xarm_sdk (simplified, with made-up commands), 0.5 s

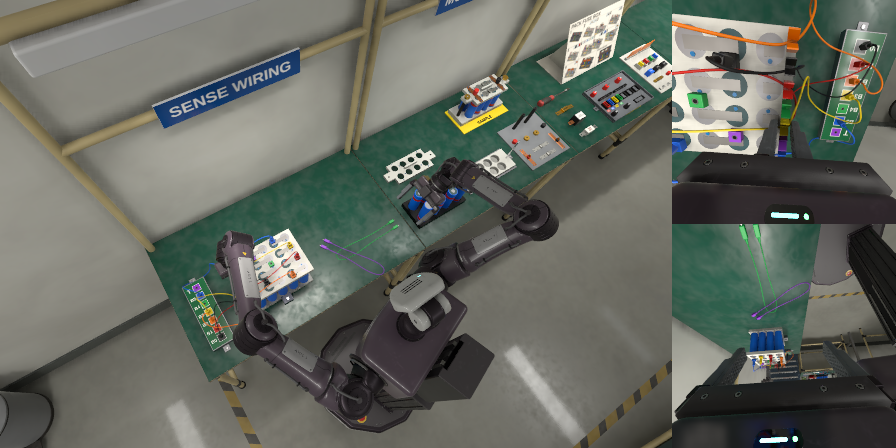R 268 -419 285, 23 63 -74, -94 34 0, 110. L 617 128 172, 1 0 -100, 33 94 1, 18. Base. Camera 140 320 1560, 21 -37 -91, -79 -61 7
right.set_servo_cartesian([267.7, -419.1, 285.3, -179.7, 42.1, -109.7])
right.set_gripper_position(850)
left.set_servo_cartesian([616.9, 128.0, 172.2, 179.6, 0.5, 160.5])
left.set_gripper_position(138)
base.move(0.0, 0.0, 0.0)

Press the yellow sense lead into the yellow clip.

right.set_servo_cartesian([268.5, -418.7, 285.4, -179.7, 42.0, -109.7])
left.set_servo_cartesian([615.5, 128.7, 165.7, 179.7, -0.1, 160.7])
left.set_gripper_position(135)
base.move(-0.2, -0.1, 0.0)
